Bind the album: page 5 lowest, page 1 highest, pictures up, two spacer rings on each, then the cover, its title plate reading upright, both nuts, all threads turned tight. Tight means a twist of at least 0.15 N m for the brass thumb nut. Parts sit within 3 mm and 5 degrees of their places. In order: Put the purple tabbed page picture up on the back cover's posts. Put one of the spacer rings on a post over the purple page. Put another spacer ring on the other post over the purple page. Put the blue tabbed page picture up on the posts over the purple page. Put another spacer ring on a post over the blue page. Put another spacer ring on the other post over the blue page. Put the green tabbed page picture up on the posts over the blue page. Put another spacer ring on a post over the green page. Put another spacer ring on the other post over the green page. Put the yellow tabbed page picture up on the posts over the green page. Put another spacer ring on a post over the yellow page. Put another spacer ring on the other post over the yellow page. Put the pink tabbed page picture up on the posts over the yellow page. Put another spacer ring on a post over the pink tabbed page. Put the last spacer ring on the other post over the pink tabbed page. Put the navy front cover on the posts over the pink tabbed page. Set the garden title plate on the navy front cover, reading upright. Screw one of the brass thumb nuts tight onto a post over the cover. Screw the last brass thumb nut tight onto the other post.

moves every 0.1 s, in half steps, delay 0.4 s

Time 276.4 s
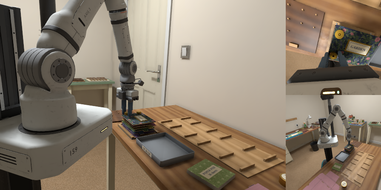C512 R482575469500600500574500433031e462433433

R500498500500546500500
R500498500500586500500
R500498500500606500500
R500498500500612500500
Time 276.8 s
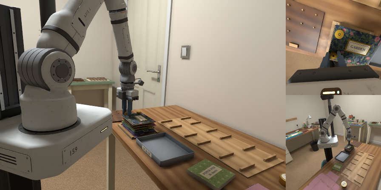C512 R482575469500600500574500433024e462433433

R500498500500612500500
R500498500500610500500
R498498500500610500500
R498498500500612500500
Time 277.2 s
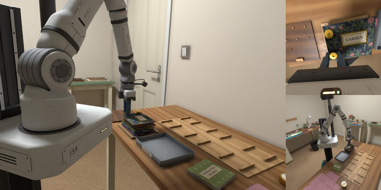C512 R482575469500600500529500404024e462433433

R500498500502612500500
R500498500502612500500
R500498500500612500500
R500498500500612500500
